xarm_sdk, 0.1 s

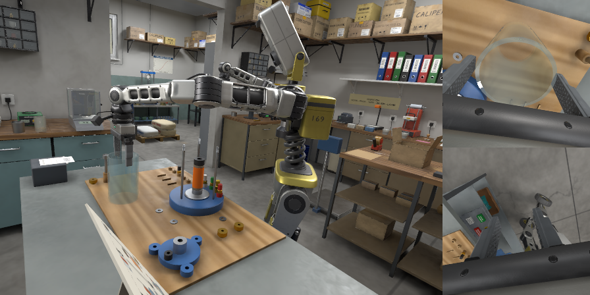R 400 -350 1151, 0 0 -100, -76 -65 0, 47. L 585 366 1013, 0 0 -100, 77 -64 0, 110. Base. Camera 109 1113 1301, 18 -95 -26, -97 -21 9
right.set_servo_cartesian([400.1, -349.7, 1150.9, -179.9, 0.1, -49.8])
right.set_gripper_position(360)
left.set_servo_cartesian([585.2, 366.5, 1012.7, -179.8, 0.0, 50.0])
left.set_gripper_position(850)
base.move(0.0, 0.0, 0.0)

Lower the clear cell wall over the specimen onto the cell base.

right.set_servo_cartesian([400.0, -349.8, 1150.9, -179.9, 0.1, -49.8])
left.set_servo_cartesian([585.1, 365.8, 1003.9, -179.9, -0.1, 49.9])
